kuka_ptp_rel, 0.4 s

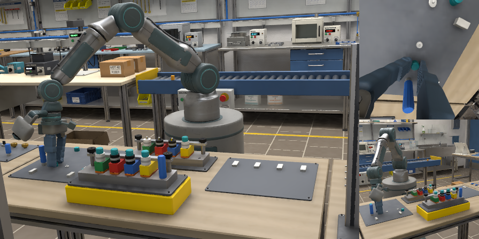R joints 45 44 87 9 41 47, 508 -449 15, 17 -2 -99, 97 -15 17, 18. Torso joints 115. Base. Camera 1765 273 496, -95 -20 -25, -19 98 -6

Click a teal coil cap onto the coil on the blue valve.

PTP_REL {A1 -0.01, A2 -0.60, A3 0.11, A4 -0.09, A5 0.48, A6 0.13}
GRIP(8.7)
